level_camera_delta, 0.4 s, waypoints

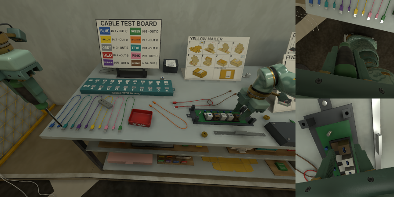R 446 422 349, 0 100 0, -4 0 -100, 40. L -307 203 225, 0 100 0, 100 0 -7, 29. Base. Camera 475, 0 68 74, 100 0 0

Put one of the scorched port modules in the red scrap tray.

R500520500500500500500 L500500500500500500490 B500500500
